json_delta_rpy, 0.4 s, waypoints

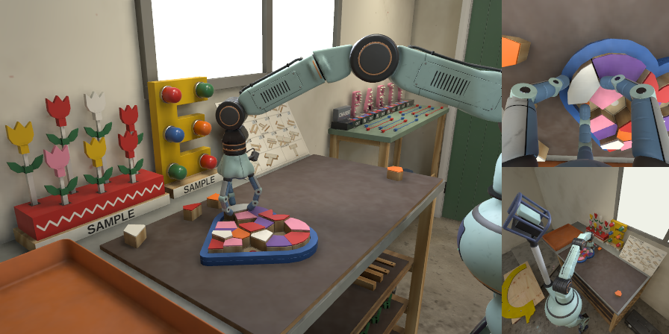R 578 316 60, -1 -3 -100, -91 42 -1, 51, tips 0 -35 146, 28 16 146, -29 16 146. Base. Camera -68 1036 481, 61 -73 -31, -77 -64 -2

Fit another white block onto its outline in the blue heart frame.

{"arm": {"position": {"x": 0.1, "y": -0.1, "z": 11.7}, "grip": 0.37, "thumb": {"thumb_x": 0.0, "thumb_y": 0.5, "thumb_z": -0.1}, "index": {"index_x": 2.2, "index_y": 1.1, "index_z": 1.0}, "middle": {"middle_x": -0.2, "middle_y": 0.3, "middle_z": -0.1}}, "base": {"forward": 0.0, "left": 0.2, "turn_left": 0.0}}
